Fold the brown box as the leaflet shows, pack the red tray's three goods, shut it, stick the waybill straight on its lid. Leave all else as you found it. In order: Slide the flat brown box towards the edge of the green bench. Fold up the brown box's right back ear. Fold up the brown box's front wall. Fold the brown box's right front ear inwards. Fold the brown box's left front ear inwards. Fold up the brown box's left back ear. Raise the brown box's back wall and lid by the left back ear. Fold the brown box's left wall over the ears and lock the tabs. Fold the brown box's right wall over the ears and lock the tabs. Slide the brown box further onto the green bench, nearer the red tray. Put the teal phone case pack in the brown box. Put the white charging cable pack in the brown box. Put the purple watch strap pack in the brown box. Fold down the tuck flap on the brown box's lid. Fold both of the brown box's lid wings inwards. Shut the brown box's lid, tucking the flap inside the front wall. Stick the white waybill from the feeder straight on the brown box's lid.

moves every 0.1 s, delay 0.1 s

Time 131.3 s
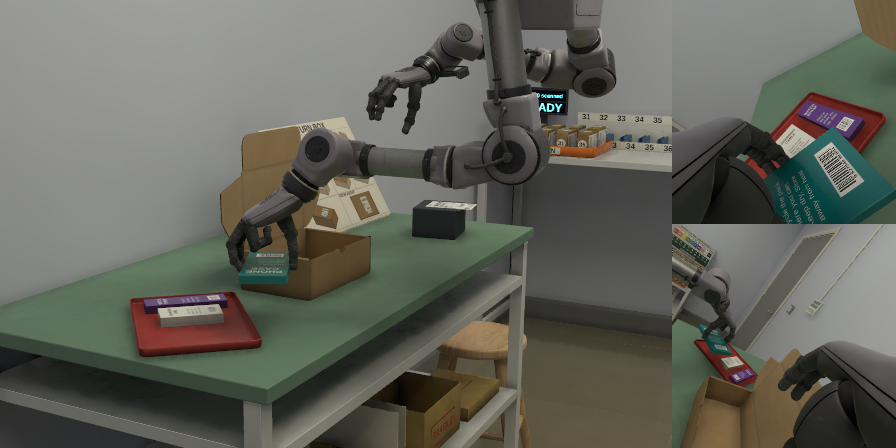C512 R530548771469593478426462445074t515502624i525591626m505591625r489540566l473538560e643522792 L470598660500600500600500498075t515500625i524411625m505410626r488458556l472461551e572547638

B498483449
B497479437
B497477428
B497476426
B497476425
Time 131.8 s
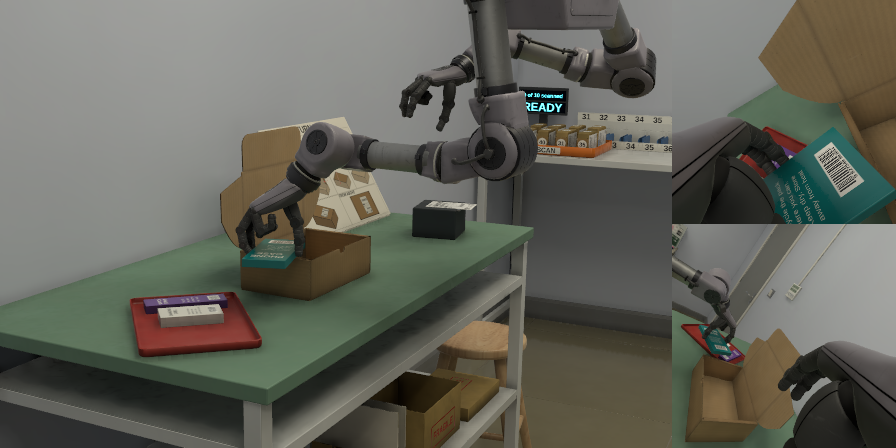C512 R554548790466593484416462461074t515502624i525591626m505591625r489540566l473538560e671522786 L473598694501600500597499477075t515500625i524411625m505410626r488458556l472461551e568547652

B496477428
B497479436
B498483447
B499486458
B499492474
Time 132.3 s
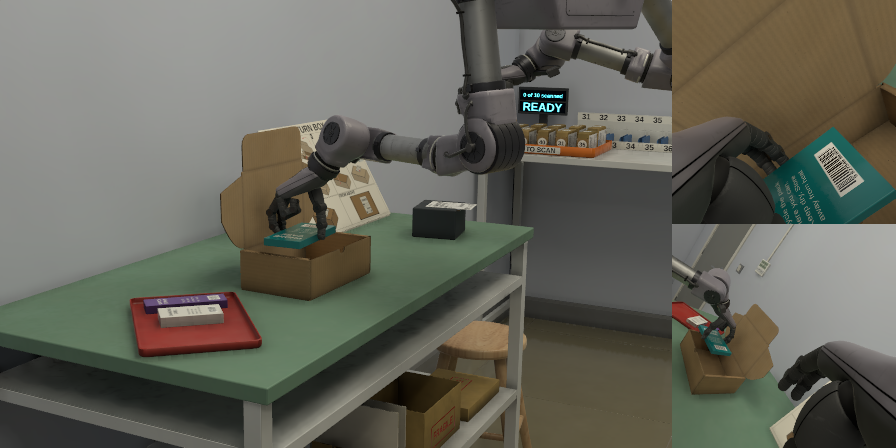C512 R585548805463593493409462481074t515502624i525591626m505591625r489540566l473538560e696522775 L484598729501600500589499455075t515500625i524411625m505410626r488458556l472461551e566547666

hold
hold
hold
hold
Lt500486500r500499500l500499500
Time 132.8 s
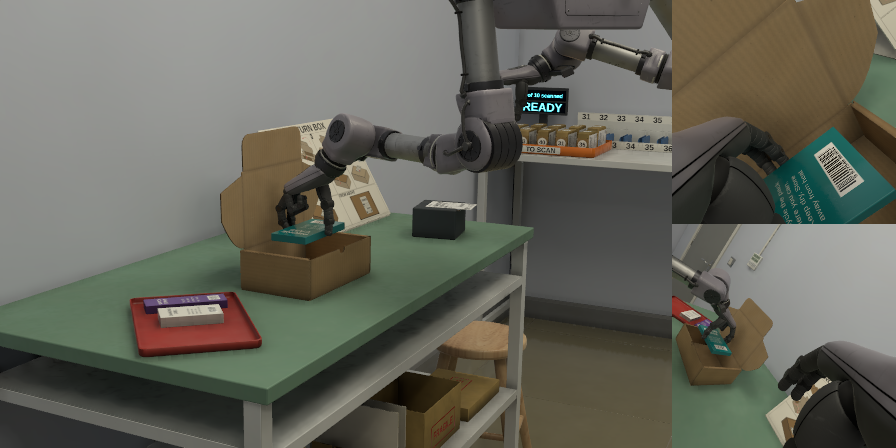C512 R589548806463593494409462484074t515502624i525591626m505591625r489540566l473538560e698522774 L486598733500600500588500453075t515500625i524411625m505410626r488458556l472461551e566547666

hold
hold
hold
L500502500
L499514502
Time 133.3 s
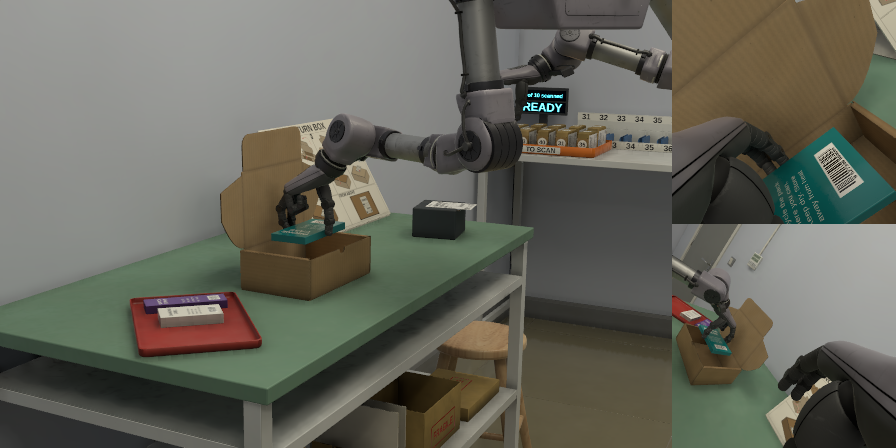C512 R589548806463593494409462484074t515502624i525591626m505591625r489540566l473538560e698522774 L486598733500600500588500453075t514500624i524411625m505410626r488457556l472460551e566547666

L499527504500501501500
L499535505
L499536503
L499534501t502485501m500506499
L499532500
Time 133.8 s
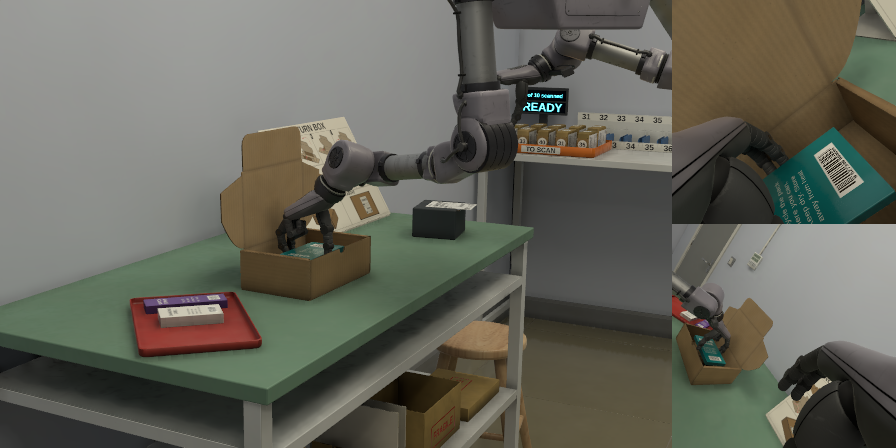C512 R589548806463593494409462484074t515502624i525591626m505591625r489540566l473538560e698522774 L485615735500600500588500452075t514500624i524411625m505410625r488457556l472460551e564547669

L500523500
L499512501
L499506500
L500506500t501489501i500506500m500504500
Lt500496500i500502500m500501500
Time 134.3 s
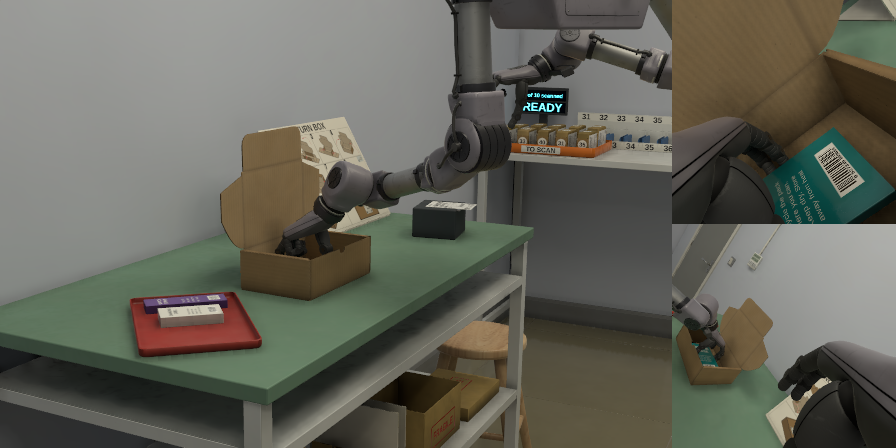C512 R589548806463593494409462484074t515502624i525591626m505591625r489540566l473538560e698522774 L485622735500600500588500452075t515500624i524411625m505410625r488457556l472460551e562548671

Lt500501500i500499500m500499500
L500500500
Li500499500m500499500
Lt500501500i500499500m500499500
Lt500502500i500497500m500497500
Lt500506500i501492500m500492500r500501503l500501502
Li501492500m500492500r500501505l500501504
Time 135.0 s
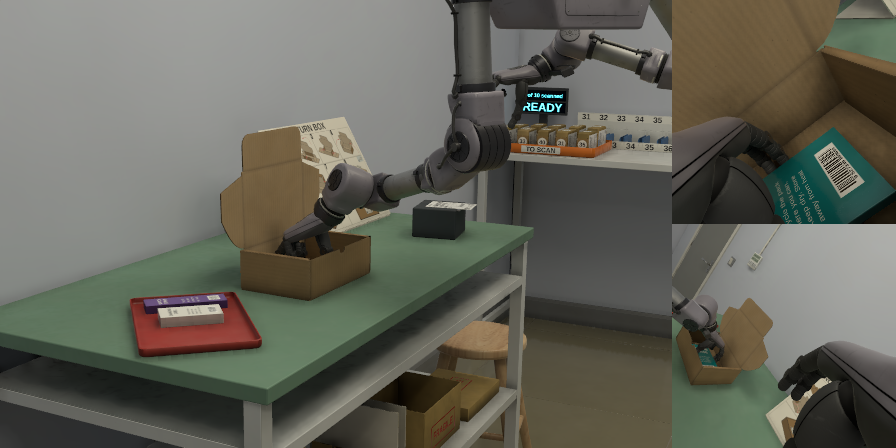C512 R589548806463593494409462484074t515502624i525591626m505591625r489540566l473538560e698522774 L485623735500600500588500452085t515505624i525405625m505405625r488457556l472460551e562548671

Lt500502500r500501505l500501504
Lr500501506l500501505
Lr500501505l500501504
Lr500501504l500501503
Lr500501502l500501502
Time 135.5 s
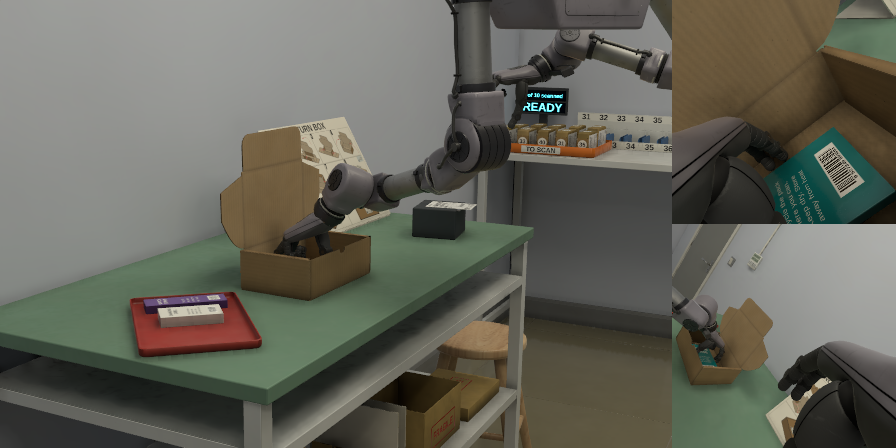C512 R589548806463593494409462484074t515502624i525591626m505591625r489540566l473538560e698522774 L485623735500600500588500452092t515507624i525400625m505400625r489459565l473462558e562548671

hold
L500496500
L501478499
L503459497
L503450496500501499500
L501453492
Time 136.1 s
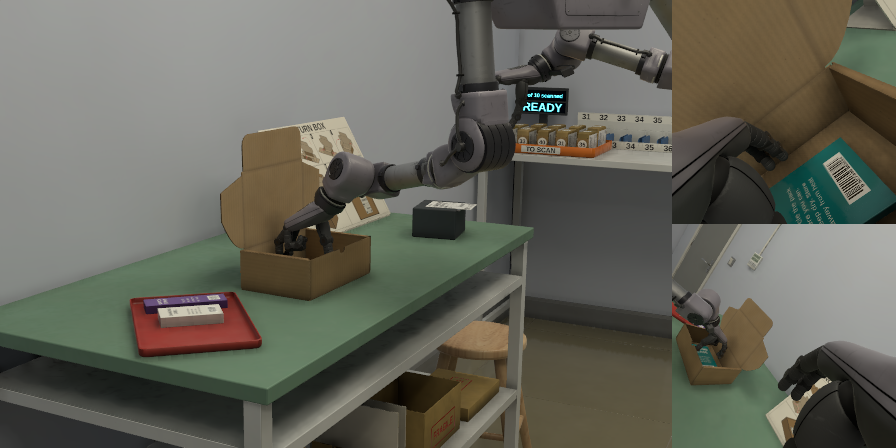C512 R589548806463593494409462484074t515502624i525591626m505591625r489540566l473538560e698522774 L486611734499600500588501452092t515507624i525400625m505400625r489460566l473462559e566547667

L492467481500503500500
L484480468500506500500
L477491458500507500500
L474496454500508500500
L474499453500508500500
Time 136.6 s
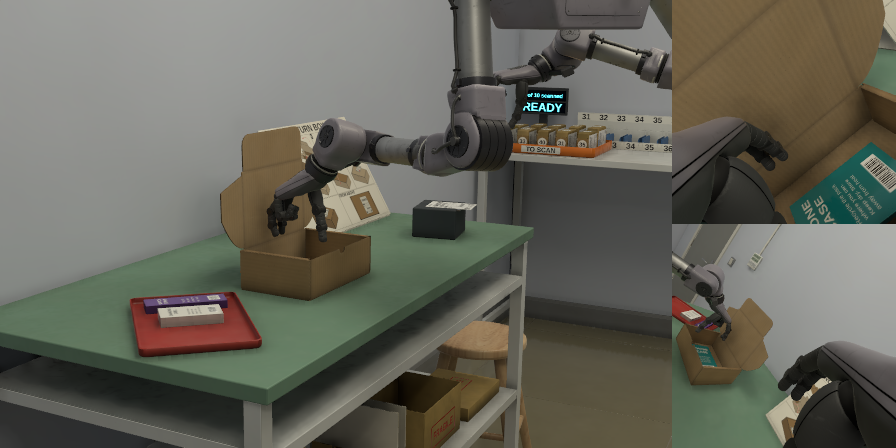C512 R589548806463593494409462484074t515502624i525591626m505591625r489540566l473538560e698522774 L480599720500600500583500445092t515507624i525400625m505400625r489460566l473462559e554542645

L474499453500508500500
L474499453500508500500
L474499453500508500500
L475499455500508500500
L475500458500509500500t500498500i500501500
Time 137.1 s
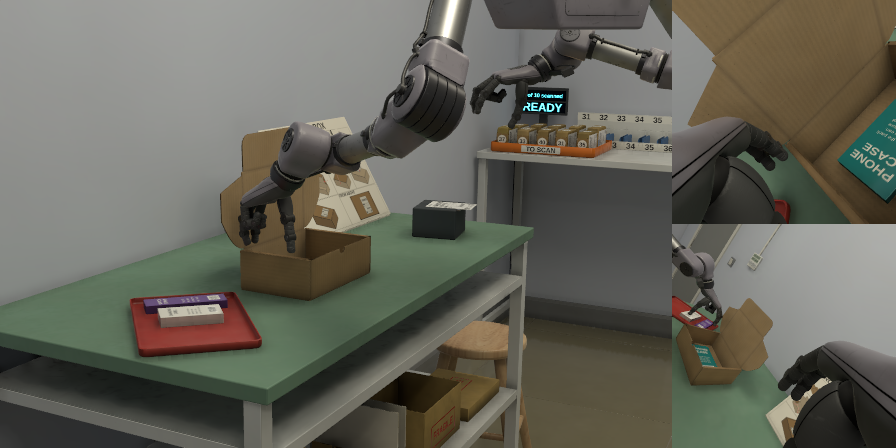C512 R589548806463593494409462484074t515502624i525591626m505591625r489540566l473538560e698522774 L467598696500600500574500433092t515507624i525400625m505400625r489460566l473462559e530518618

L475501462500510500500m500501500
L474502465500512500500t500497500i500502500m500502500
L475502472500512500500t500497500m500501500
L476503478499512500500t500493501i500504501m500504500r500500499l500500499
L478503481499512500500t500498500i500503500m500503500r500500501l500500501
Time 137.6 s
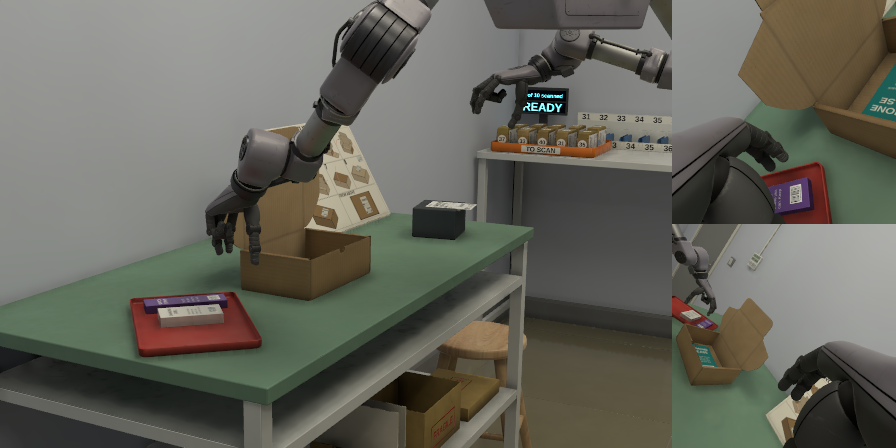C512 R589548806463593494409462484074t515502624i525591626m505591625r489540566l473538560e698522774 L454599678500600500560500420087t515503624i525402625m505401625r489460566l473462559e513501613

L480503484500511500500t500498500i500501500m500501500r500500501l500500501
L482503485500510500500t500494500i500502500m500502500r500500499l500500499
L483503487499510500500t500499500r500501500l500500499
L482504488499511499500t500497500i500502500m500503500r500500499
L479506486500513499500t500501500r500500501l500500501
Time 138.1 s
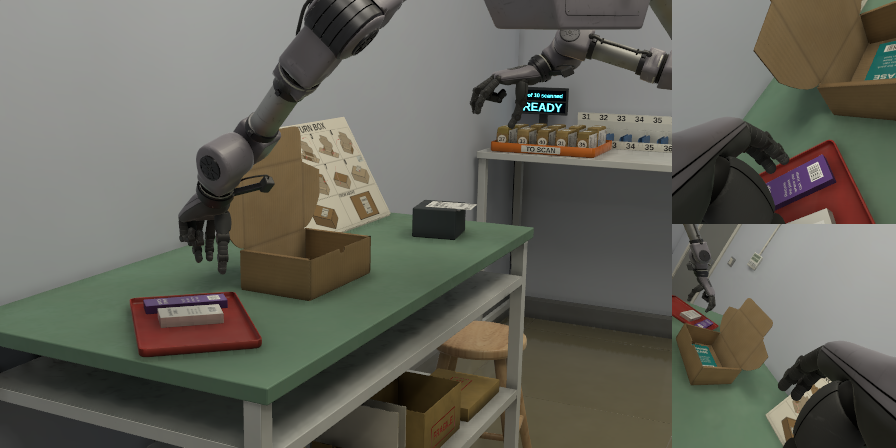C512 R589548806463593494409462484074t515502624i525591626m505591625r489540566l473538560e698522774 L444601669500600499543499410077t515498625i525406626m505405625r489460566l473462559e502495618

L479510486501513500500i500499500m500501500
L484518489501510500500t500495500i500502500m500503500r500499500l500500499
L491526493500507500500t500500499i500501500m500502500r500500501l500500501
L497532497t500498500r500500499l500500501
L499531499t500503500i500501500r500501500l500500501
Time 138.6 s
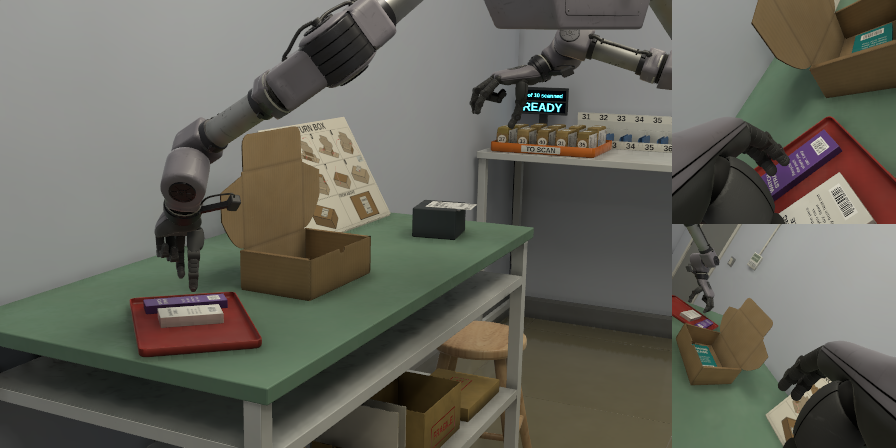C512 R589548806463593494409462484074t515502624i525591626m505591625r489540566l473538560e698522774 L436609664500600501527501404073t515496624i525408626m505408625r489460566l473462559e502512631

L500519500
Lr500500501
L499500498
hold
hold
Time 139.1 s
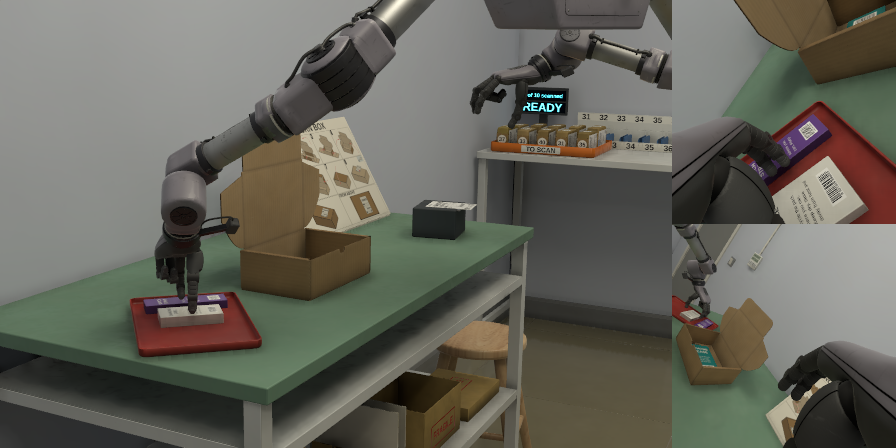C512 R589548806463593494409462484074t515502624i525591626m505591625r489540566l473538560e698522774 L436616664500600500527500404075t515498624i525408626m505408625r489460566l473462560e502516636

L500502499
L501504498
L501506498500499500500
L501506498
L500505499
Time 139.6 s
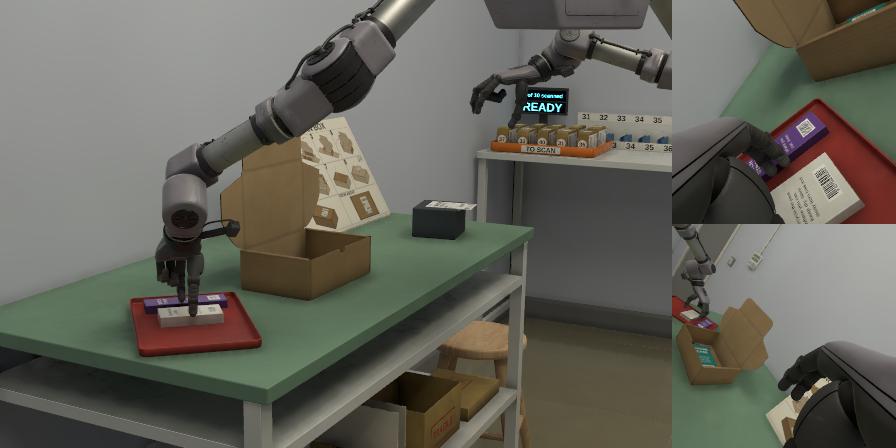C512 R589548806463593494409462484074t515502624i525591626m505591625r489540566l473538560e698522774 L437618663500600500528500404075t515498624i525408626m505408625r489460566l473462560e502517638

L500504500
L500505500
L500505500
L500505500
L500505500
